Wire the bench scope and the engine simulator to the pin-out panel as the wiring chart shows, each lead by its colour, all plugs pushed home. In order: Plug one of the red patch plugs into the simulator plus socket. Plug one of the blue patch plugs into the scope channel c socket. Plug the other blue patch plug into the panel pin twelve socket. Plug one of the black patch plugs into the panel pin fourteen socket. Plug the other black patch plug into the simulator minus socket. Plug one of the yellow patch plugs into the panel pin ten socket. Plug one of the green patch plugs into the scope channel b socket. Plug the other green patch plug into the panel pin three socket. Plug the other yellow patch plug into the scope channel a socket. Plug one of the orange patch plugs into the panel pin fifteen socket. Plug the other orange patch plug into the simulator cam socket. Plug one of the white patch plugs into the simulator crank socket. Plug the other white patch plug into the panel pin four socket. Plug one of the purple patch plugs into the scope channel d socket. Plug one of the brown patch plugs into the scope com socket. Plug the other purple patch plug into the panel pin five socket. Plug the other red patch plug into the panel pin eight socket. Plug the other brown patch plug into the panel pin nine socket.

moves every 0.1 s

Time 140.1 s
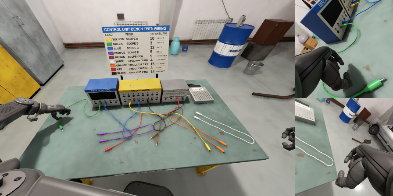C545 R636607293496600503563500578014t514521590i514558592m506536562r492534555l482533550e626565197 L367645343506600495433500426013t514479590i514442592m505464562r491466556l482467550e382570273 E510546

L495503474
L494506468
L495508470500501500500
L495510475
L496512479
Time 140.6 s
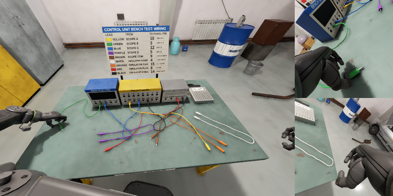C545 R636607293496600503563500578014t514521590i514558592m506536562r492534555l482533550e626565197 L365648331505600495432500427013t514479590i514442592m505464562r491466556l482467550e379566266 E510546

L498513486
L499514492
L500513497
L500510499
L500506500
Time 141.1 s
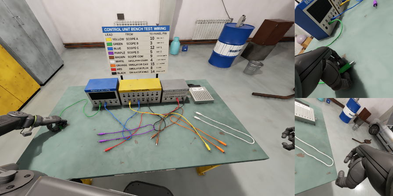C545 R636607293496600503563500578014t514521590i514558592m506536562r492534555l482533550e626565197 L365654329505600495432500427013t514479590i514442592m505464562r491466556l482467550e379569266 E510546

hold
hold
hold
L500499499t500495500i500505500
L500498499
hold
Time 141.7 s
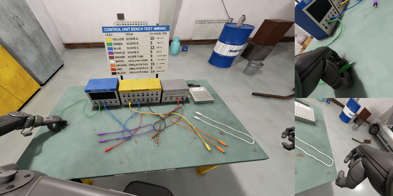C545 R636607293496600503563500578014t514521590i514558592m506536562r492534555l482533550e626565197 L365654329505600495432499427007t514475590i515447592m505464562r491466556l482467550e379569266 E510546

L500498499i500505500
Lt500499500i500505500
Lt500499500i500505500
Lt500498500i500505500
Lt501498499i501504498
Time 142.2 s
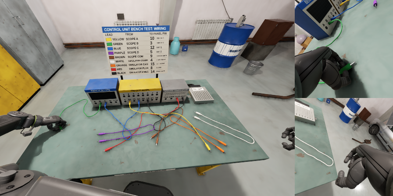C545 R636607293496600503563500578014t514521590i514558592m506536562r492534555l482533550e626565197 L365654329505600495432499427003t514473591i515452592m505464562r491466556l482467550e379569266 E510546

L500498499t502489494i503511492m500500498r500500498l500500499
L500497499t503481488i504518486m500500497l500500498
Lt503479486i505518485r500500497
Lt503478487i505520485m500500497l501500498
Lr500500498l501500498
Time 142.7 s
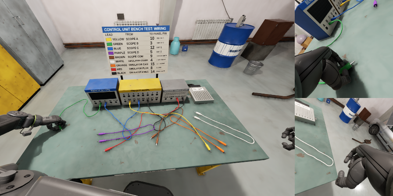C545 R636607293496600503563500578014t514521590i514558592m506536562r492534555l482533550e626565197 L365653329505600495432499427000t515471589i516453591m506464558r491466553l482467547e379568266 E510546

Lm500500497r500500498
Lr500500498l500500498
hold
Lm500500498r500500498l500500498
L501498499
hold
Li505521483m500499498r500499498l500499499
